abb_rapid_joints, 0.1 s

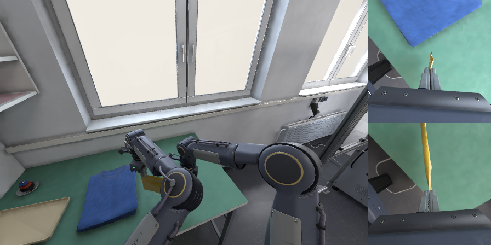R joints -22 38 10 89 -26 67 -32, 462 -24 213, 0 0 -100, 97 -25 0, 2. L joints -49 75 -99 84 60 88 36, 520 197 212, 0 0 -100, 97 -25 0, 2. Torso joints 530. Base. Camera 64 -4 770, 87 -1 -49, -1 -100 0
T_ROB_R: MoveAbsJ [-22.1,37.7,10.5,89.0,-26.1,66.8,-31.6], vmax, fine, tool0;
T_ROB_R: g_MoveTo 2.2;
T_ROB_L: MoveAbsJ [-48.7,75.0,-99.4,84.2,60.1,87.8,36.2], vmax, fine, tool0;
T_ROB_L: g_MoveTo 2.2;
Set_torso [530.2];
Set_base [0.0,0.0,0.0];

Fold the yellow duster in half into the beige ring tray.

T_ROB_R: MoveAbsJ [-22.3,37.8,10.4,88.8,-26.1,66.9,-31.4], vmax, fine, tool0;
T_ROB_R: g_MoveTo 3.3;
T_ROB_L: MoveAbsJ [-48.5,74.9,-99.4,84.3,60.1,87.8,36.0], vmax, fine, tool0;
T_ROB_L: g_MoveTo 2.8;
Set_base [0.0,16.1,0.9];
